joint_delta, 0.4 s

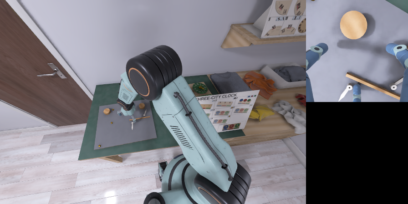R joints -38 43 105 -17 17 144, 424 332 38, 18 10 -98, 0 -99 -10, 120, tips 0 -68 146, 59 34 146, -59 34 147. Torso joints 313. Base. Head -7 56. Camera 40 201 734, 56 -7 -83, -13 -99 0

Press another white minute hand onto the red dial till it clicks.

R480503493486505532501t500500500i500500500m500500500 B500500500
